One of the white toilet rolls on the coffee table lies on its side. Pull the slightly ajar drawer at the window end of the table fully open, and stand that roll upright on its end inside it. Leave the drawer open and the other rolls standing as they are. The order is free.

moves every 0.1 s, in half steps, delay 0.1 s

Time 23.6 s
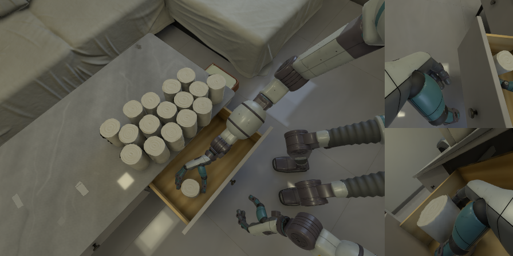C567 R495743276485537408401500516101t521498653i530619655m506618654e605671385 L554724256476569568552450569060t521483653i530402654m506402654e665644164

R501480504i500501500
R504460507t500499500
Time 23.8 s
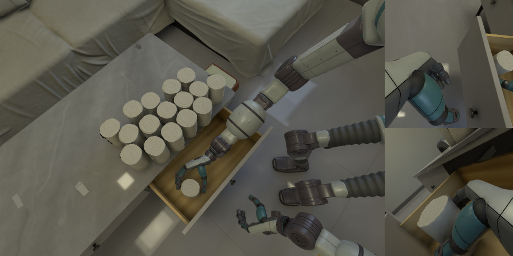C567 R495743276485537408401500516101t521497653i530619655m506618654e605671385 L554724256476569568552450569060t521483653i530402654m506402654e665644164

R506434509
R509416510
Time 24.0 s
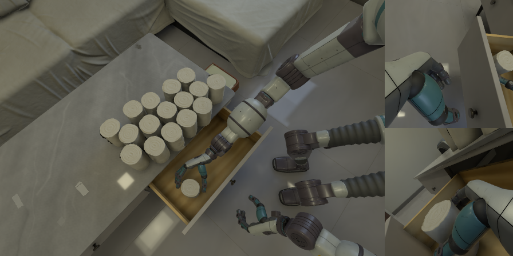C567 R495738277485538409401500516102t521497653i530620655m506619654e607671387 L554724256476569568552450569060t521483653i530402654m506402654e665644164

R511402510
R515402509
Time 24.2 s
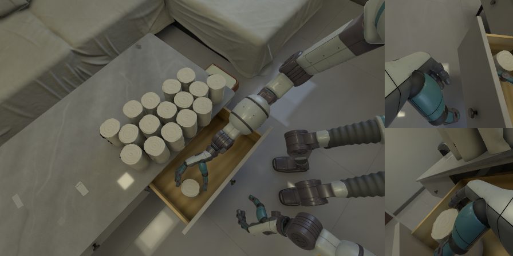C567 R496729278485538409401500516102t521497653i530620655m506619654e610670391 L554724256476569568552450569060t521483653i530402654m506402654e665644164

R516400506
R517400504e533490525
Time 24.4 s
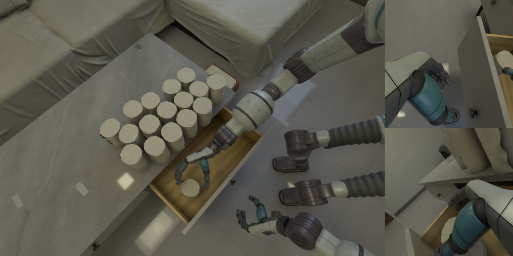C567 R498718279485538409401500516102t521497653i530620655m506619654e615670394 L554724256476569568552450569060t521483653i530402654m506402654e665644164

R519406503e528492522
R517416502e523494517
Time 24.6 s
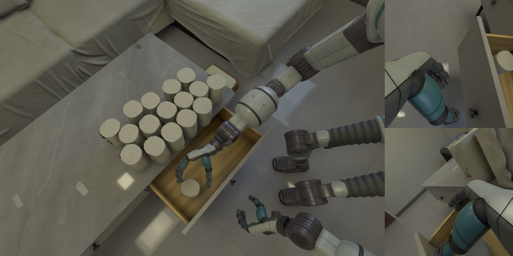C567 R499708280485538409401500516102t521497653i530620655m506619654e619669396 L554723256476569568552450569060t521483653i530402654m506402654e665644164

R513438501e516496513
R508458500e506496509
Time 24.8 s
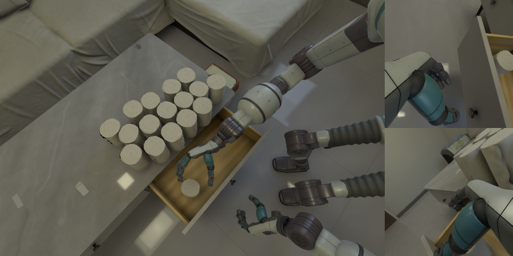C567 R501700280485538409401500517102t521497653i530620655m506619654e621668398 L554724256476569568552450569060t521483653i530402654m506402654e665644164

R504480499e501498506
Re499498502
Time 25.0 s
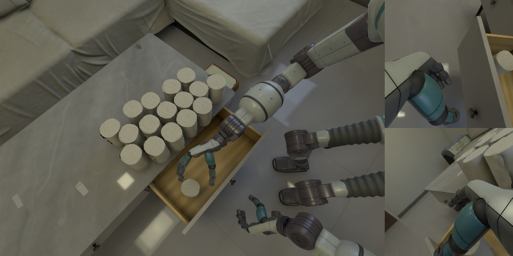C567 R502696280485538409401500516102t521497653i530620655m506619654e623668398 L554724256476569568552450569060t521483653i530402654m506402654e665644164

hold
hold
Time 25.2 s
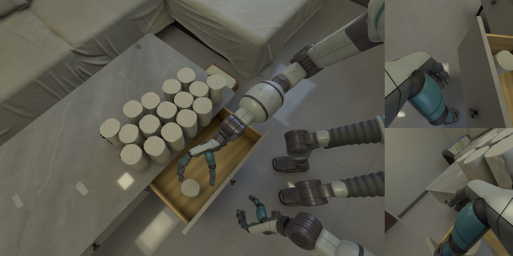C567 R502696280485538409401500516102t521497653i530620655m506619654e623668399 L554723256476569568552450569060t521483653i530402654m506402654e665644164

hold
hold
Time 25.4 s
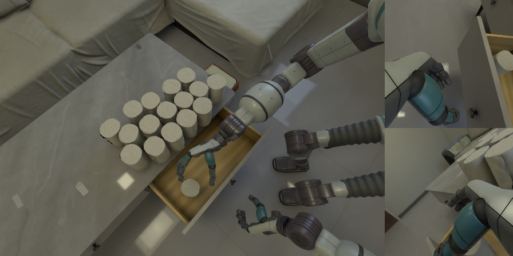C567 R502696280485537408401500516102t521497653i530620655m506619654e622668399 L554724256476569568552450569060t521483653i530402654m506402654e665644164

hold
hold
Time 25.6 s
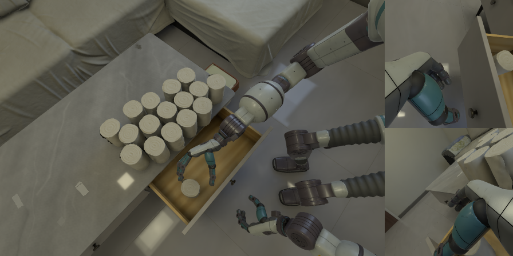C567 R502696280485537408401500516102t521497653i530620655m506619654e622668399 L554724256476569568552450569060t521483653i530402654m506402654e665644164

hold
hold
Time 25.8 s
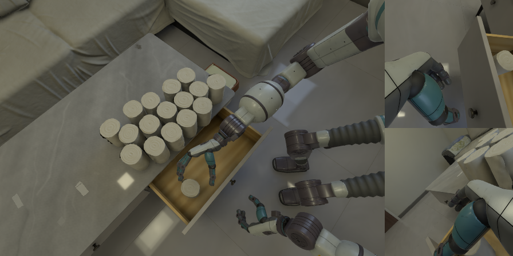C567 R502696280485537408401500516102t521497653i530620655m506619654e622668399 L554724256476569568552450569060t521483653i530402654m506402654e665644164

hold
hold
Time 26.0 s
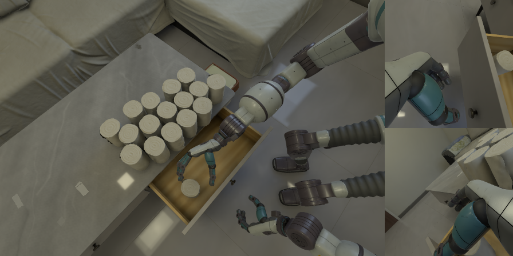C567 R502696280485537408401500516102t521497653i530620655m506619654e622668399 L554724256476569568552450569060t521483653i530402654m506402654e665644164

done
